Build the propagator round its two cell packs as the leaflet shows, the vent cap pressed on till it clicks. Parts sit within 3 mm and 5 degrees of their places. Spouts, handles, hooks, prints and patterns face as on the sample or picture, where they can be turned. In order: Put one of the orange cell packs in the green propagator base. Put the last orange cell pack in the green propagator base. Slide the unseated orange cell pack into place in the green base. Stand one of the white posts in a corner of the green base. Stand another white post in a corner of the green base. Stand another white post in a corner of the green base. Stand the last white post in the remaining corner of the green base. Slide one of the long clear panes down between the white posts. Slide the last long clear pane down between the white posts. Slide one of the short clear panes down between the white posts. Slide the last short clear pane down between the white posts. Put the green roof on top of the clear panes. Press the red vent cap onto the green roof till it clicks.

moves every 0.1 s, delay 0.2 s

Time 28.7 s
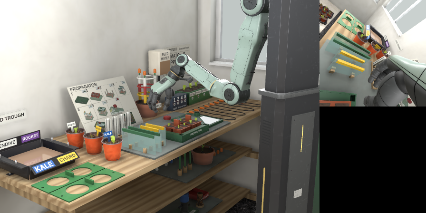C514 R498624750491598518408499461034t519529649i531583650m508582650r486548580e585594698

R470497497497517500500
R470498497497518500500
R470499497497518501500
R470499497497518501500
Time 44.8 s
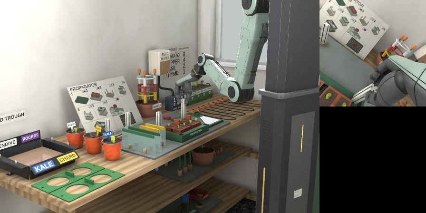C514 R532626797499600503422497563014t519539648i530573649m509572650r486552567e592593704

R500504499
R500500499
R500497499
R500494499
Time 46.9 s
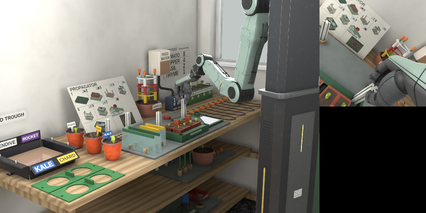C514 R532626797501600506422497563014t519539648i531572649m507572649r486552567e592594703

R500494500
R500494500
hold
hold
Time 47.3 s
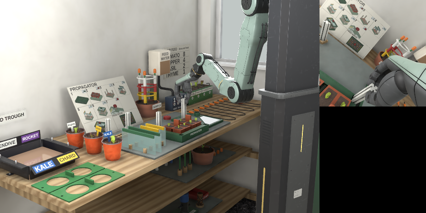C514 R532624797501600506422498563014t519539648i531573649m507572649r486552567e591594703

hold
R500501500499500501500
R500501500498500501500
R500503500
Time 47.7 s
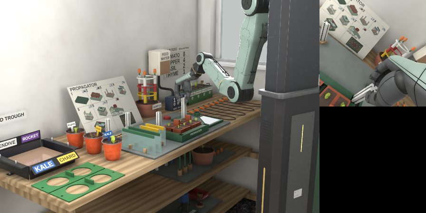C514 R532624797501600506422498563014t519539648i531573649m507572649r486552567e591593704

R500504500
R500506500
R500506500
R501506500
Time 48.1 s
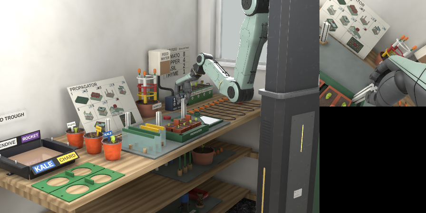C514 R532625797501600504422498563014t519539648i531573649m507572649r486552567e591593704

R501506500
hold
hold
hold
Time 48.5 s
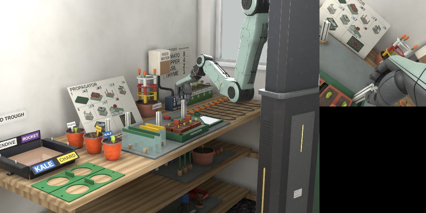C514 R532627797500600504422498563014t519539648i531572649m507572649r486552567e592593704

R500508499500500500500
R500512499501500500500
R500514499
R500515499
R500515499
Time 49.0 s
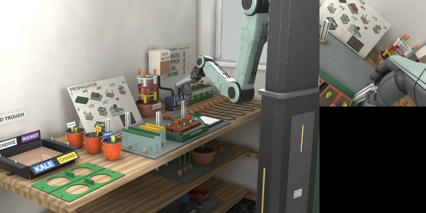C514 R532628797500600505422497563014t519539648i531572649m507572649r486552567e592594703

R501513499
R501509499
hold
hold
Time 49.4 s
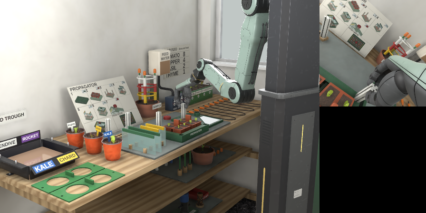C514 R532632797500600506422496563014t519539648i531572649m507572649r486552567e592594702

R500504499499500499500t501514496i499495499m500492497
R500501499t500505499i500498500m500497499
R500501499t500499500i500501500m500501500
R500500499
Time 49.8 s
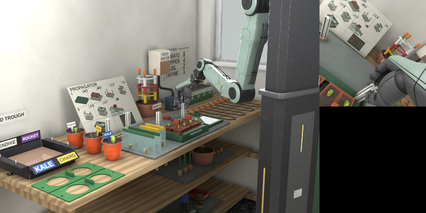C514 R532632797500600505422497563014t519539648i531573649m507572649r486552567e592594702

R500495499t500499500m500501500
R498487499i500501500
R492476497t500498500i500503500m500503500
R485470493t500493500i500508501m500507500r500499504
